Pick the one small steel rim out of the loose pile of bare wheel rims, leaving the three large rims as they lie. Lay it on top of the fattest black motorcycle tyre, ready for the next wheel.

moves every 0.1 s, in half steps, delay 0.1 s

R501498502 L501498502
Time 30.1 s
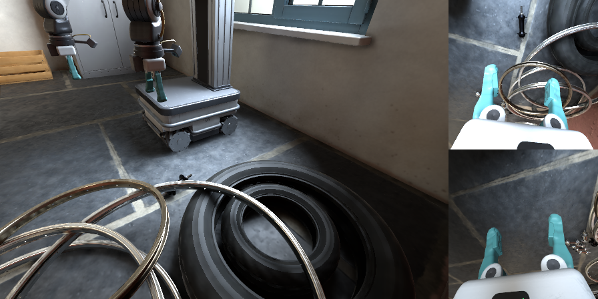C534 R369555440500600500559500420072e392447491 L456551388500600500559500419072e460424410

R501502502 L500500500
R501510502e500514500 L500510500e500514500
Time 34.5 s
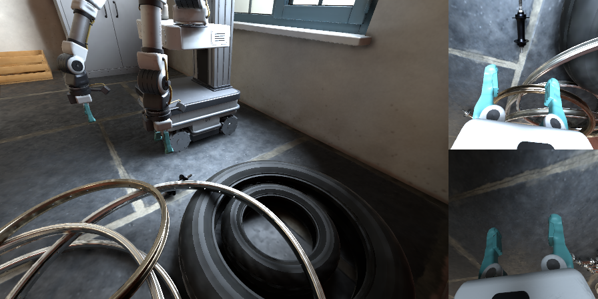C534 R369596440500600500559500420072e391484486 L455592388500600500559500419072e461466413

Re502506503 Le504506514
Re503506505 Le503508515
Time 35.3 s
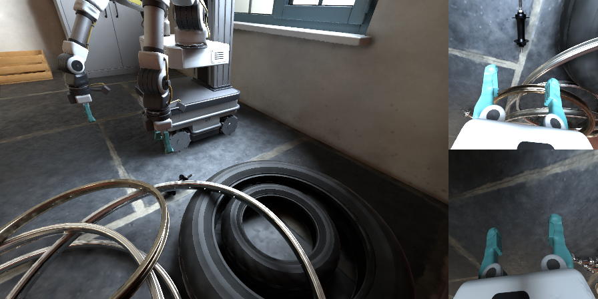C534 R369596440500600500559500420072e392486488 L456592388500600500559500420072e462468419

Re504512509 Le504514521
Re507514510 Le504514521
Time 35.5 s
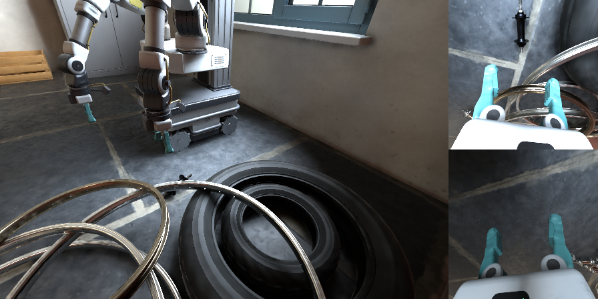C534 R369596440500600500559500420072e393487489 L456592388500600500559500420072e463470422

Re507514510 Le504514521
Re506514508 Le503514519
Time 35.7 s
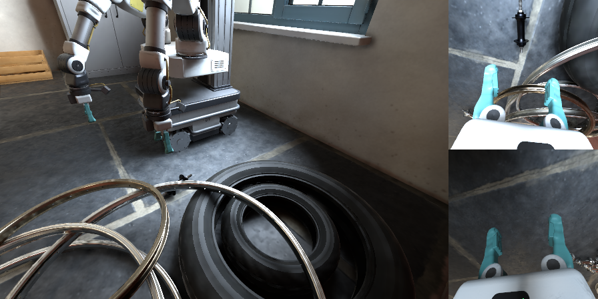C534 R369596440500600500559500420072e393488490 L456592388500600500559500420072e463471424

Re503510508 L500500500e502512513
R498500501e502510506 Le501510509
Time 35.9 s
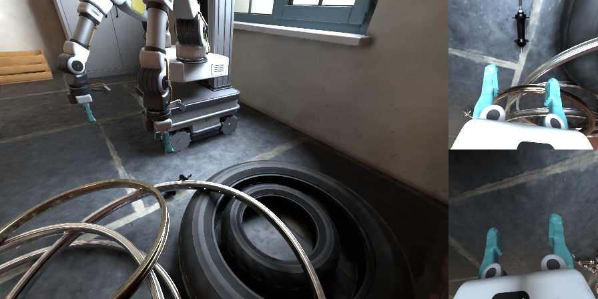C534 R369596440500600500559500420072e394489491 L456592388500600500559500420072e464472426

Re501508504
hold
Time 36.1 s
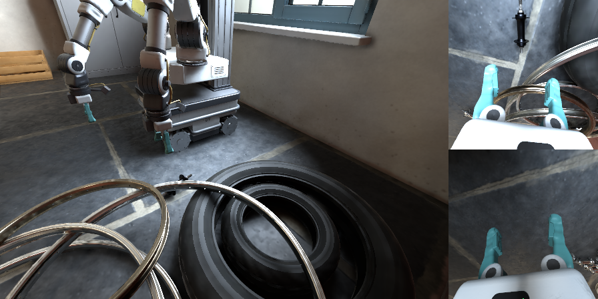C534 R369596440500600500559500420072e394490492 L456592388500600500559500420072e464473427

Re501506502 Le501506504
hold
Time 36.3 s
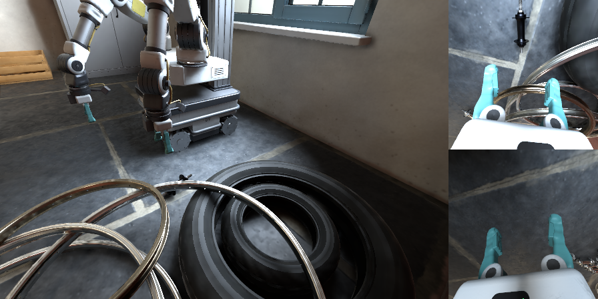C534 R369596440500600500559500420072e394490492 L456592388500600500559500420072e464473428

hold
hold
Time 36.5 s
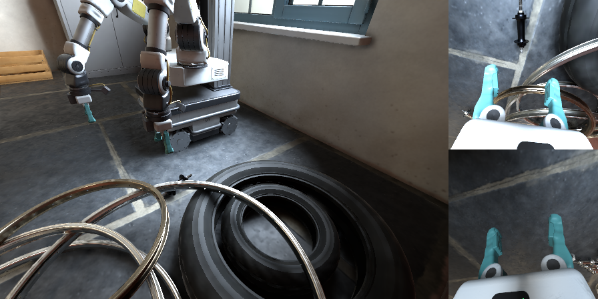C534 R369596440500600500559500420072e394491492 L456592388500600500559500420072e464474429

hold
L503500486496494501500
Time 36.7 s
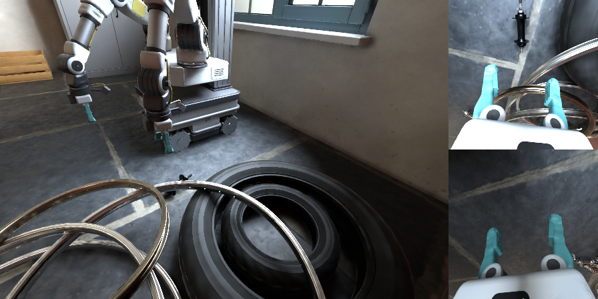C534 R369596440500600500559500420072e394491492 L456592388500600500559500420072e464474429

L506500470491486501500
L510502453487478502500
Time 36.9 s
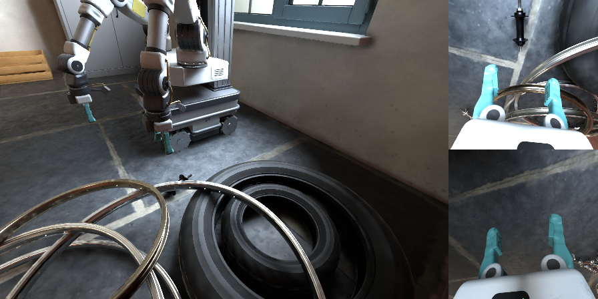C534 R369596440500600500559500420072e394491492 L456592386500600499561499421072e464474428

L512502442483472504500
L514502433481468503500
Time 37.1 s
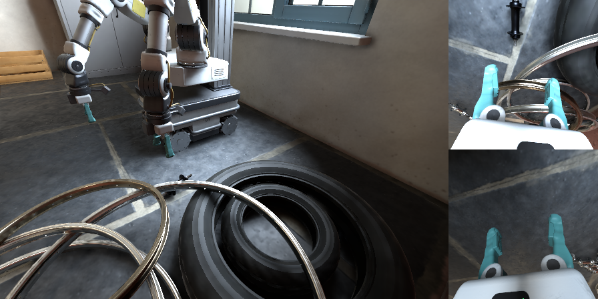C534 R369596440500600500559500420072e394491492 L457593381499600494568496427072e464475427

L514500431479466504500
L513500429479466504500
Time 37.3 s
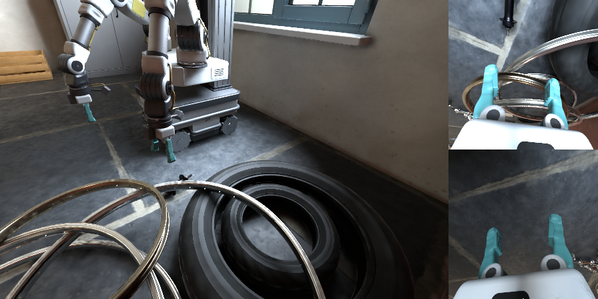C534 R369596440500600500559500420072e394491492 L458593374499599487576492436072e464477426

L515500432479468504500
L514502431478468503500
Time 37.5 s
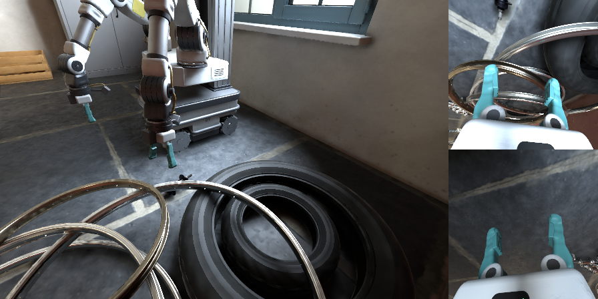C534 R369596440500600500559500420072e394491492 L459593367499598481583490445072e463479424

L516500430478468503467
L514500431479468504500
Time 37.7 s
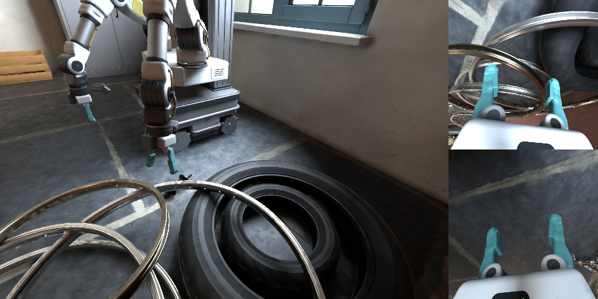C534 R369596440500600500559500420072e394491492 L461594360501596473589487456072e462481422

L517500431479466504500
L516500430478466503500
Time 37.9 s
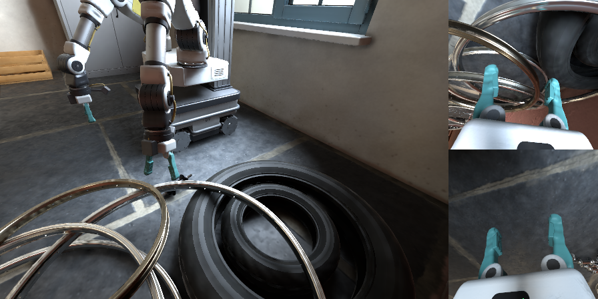C534 R369596440500600500559500420072e394491492 L462594352503594467593486467072e461484421

L516500430479466502500
L514500431479468504500
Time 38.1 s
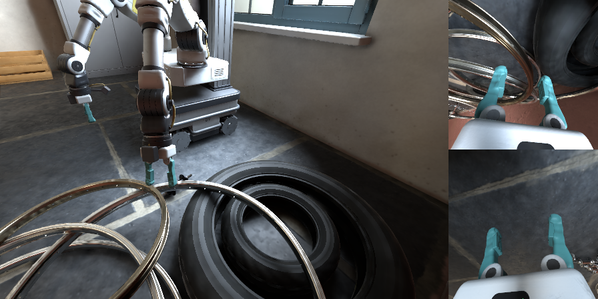C534 R369596440500600500559500420072e394491492 L464595345506592461597485480040e459488419

L515500432479468504500
L515500435481468503500
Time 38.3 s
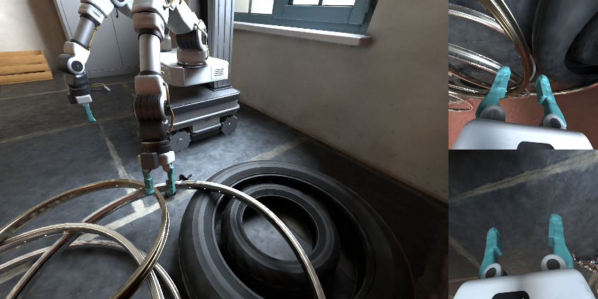C534 R369596440500600500559500420072e394491492 L465595338509589456599486492039e456492417

L514500438482470502500
L513498451484476501500
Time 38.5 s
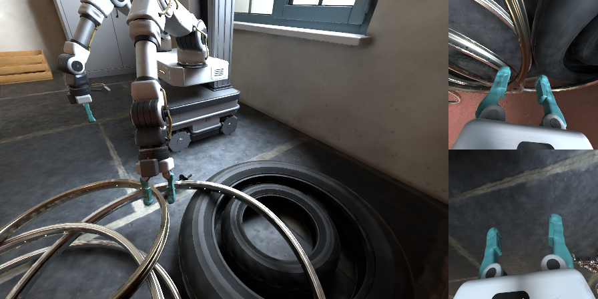C534 R369596440500600500559500420072e394491492 L467595331513587452599487504039e454497416

L510498465487482502500
L503496483
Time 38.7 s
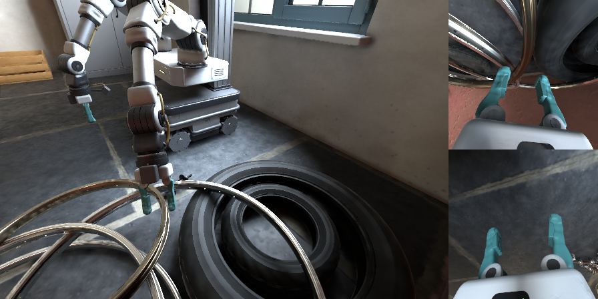C534 R369596440500600500559500420072e394491492 L468595327517584449598488512039e451502414

L501498494
hold
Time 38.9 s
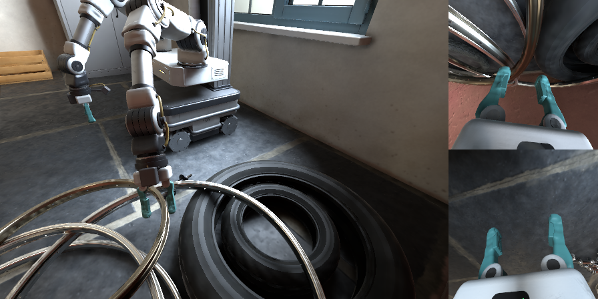C534 R369596440500600500559500420072e394491492 L468595325518583448598489515039e450504414

hold
hold
hold
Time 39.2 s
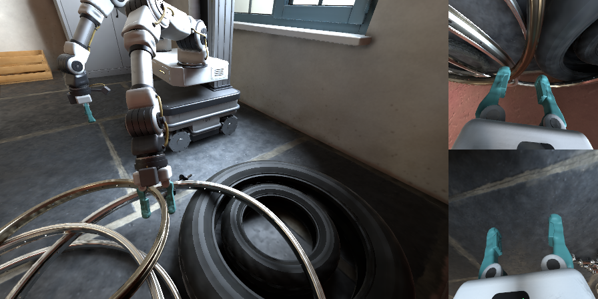C534 R369596440500600500559500420072e394491492 L468595325518583448598488515039e450504414

hold
L501494502
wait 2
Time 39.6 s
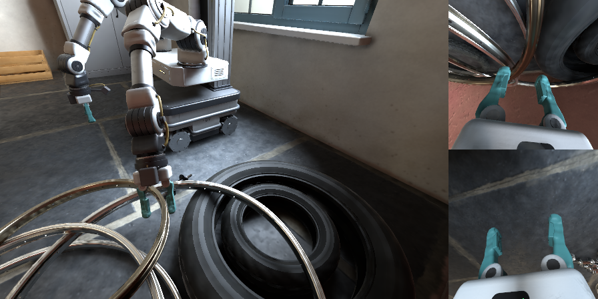C534 R369596440500600500559500420072e394491492 L468595325518583448598488515039e450504414

hold
L503516501
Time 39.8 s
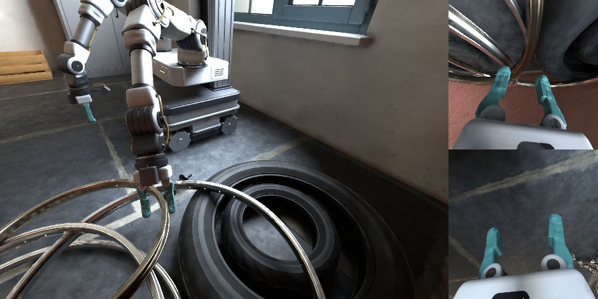C534 R369596440500600500559500420072e394491492 L468595325518583448598488515039e450504414

L506538498
L508552497
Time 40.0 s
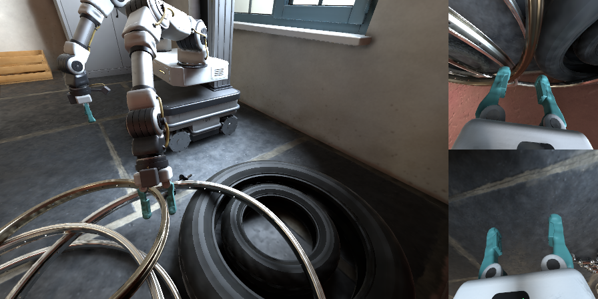C534 R369596440500600500559500420072e394491492 L468597325518583448598488515039e450505414

L507550496497500499500
L505542497
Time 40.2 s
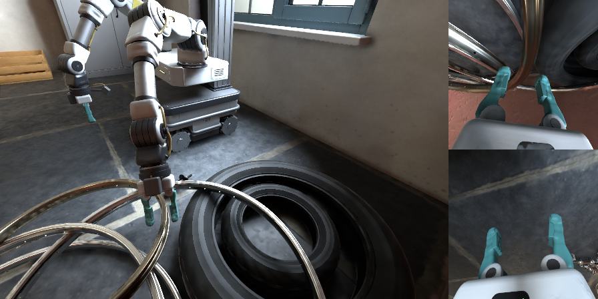C534 R369596440500600500559500420072e394491492 L469603325518583448598488515039e451509413

L503528498
L503512501
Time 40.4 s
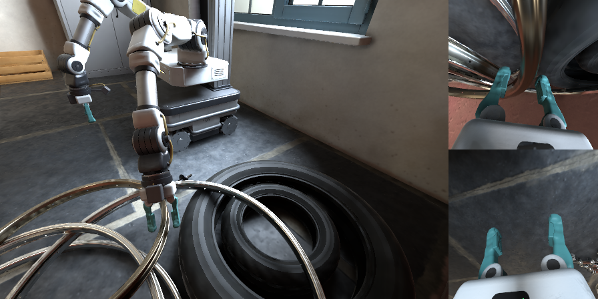C534 R369596440500600500559500420072e394491492 L470608324518583447598488515039e452514412

hold
hold
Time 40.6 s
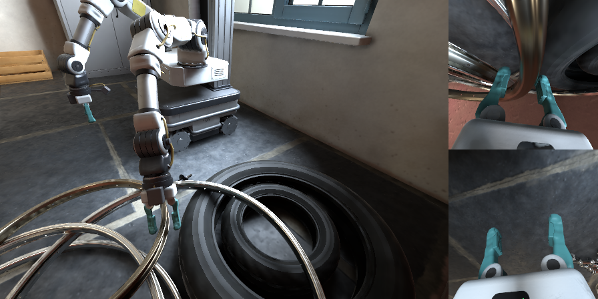C534 R369596440500600500559500420072e394491492 L470609324518583447598488515039e452515412

L500498500500500500461
hold
hold
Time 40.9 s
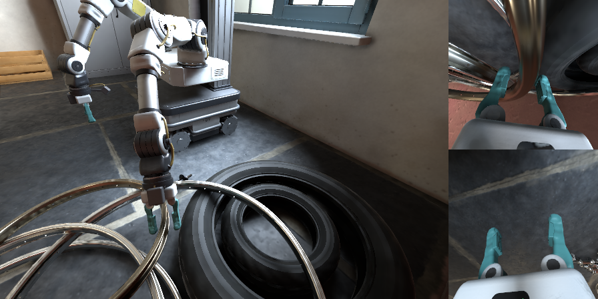C534 R369596440500600500559500420072e394491492 L470609324518583447598488515039e452515412

hold
hold
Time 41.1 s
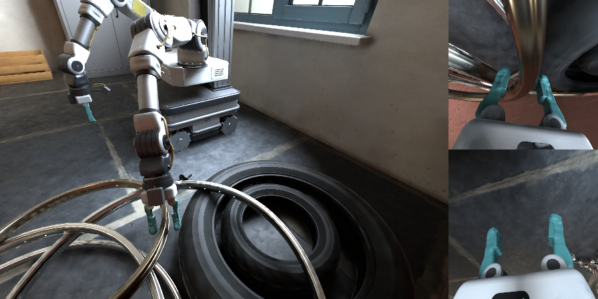C534 R369596440500600500559500420072e394491492 L470609324518583447598488515039e452516412

hold
hold
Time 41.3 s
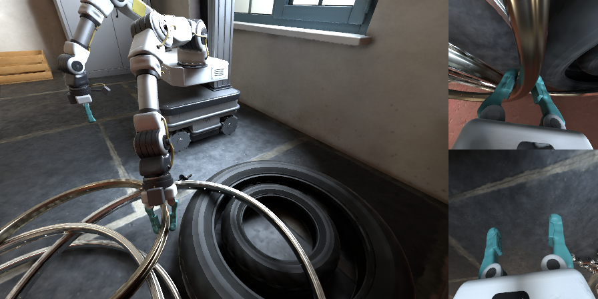C534 R369596440500600500559500420072e394491492 L470609324518583447598488515015e452516412

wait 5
L500494500
hold
hold
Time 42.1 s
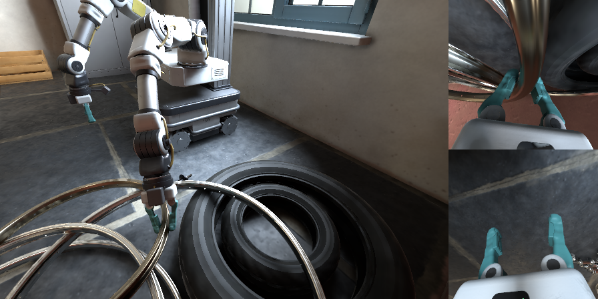C534 R369596440500600500559500420072e394491492 L470609324518583447598488514015e452516412

L513492501501496502500
L528492506504494502500
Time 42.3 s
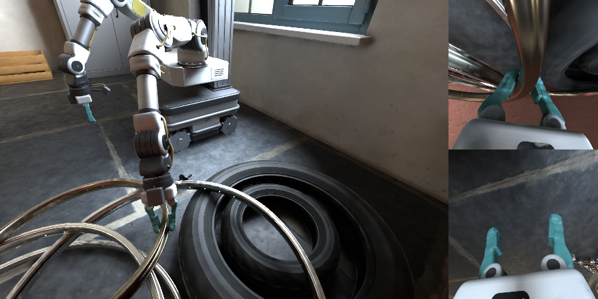C534 R369596440500600500559500420072e394491492 L470609324518583447598488514015e452516412

L544488512504494502500
L554486517507492503500
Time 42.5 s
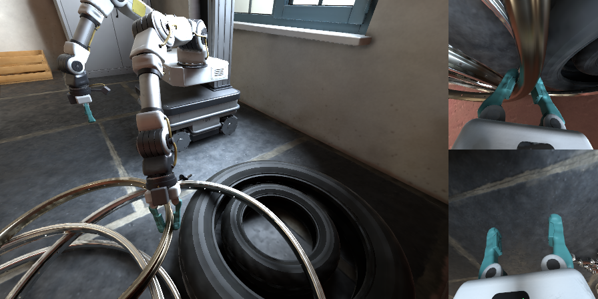C534 R369596440500600500559500420072e394491492 L473608325519584449598488516015e453515411

L567482518507490503500
L574482521507490503500
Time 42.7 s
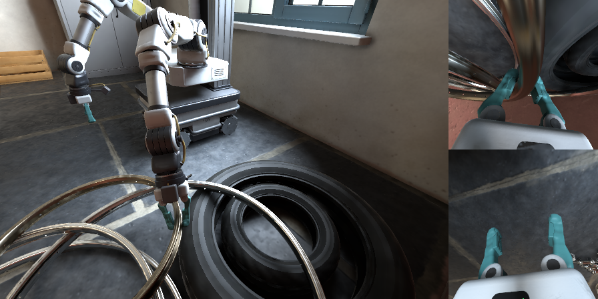C534 R369596440500600500559500420072e394491492 L479607326520586452598488518015e456513411

L572484522504490502500
L564486520503490501500
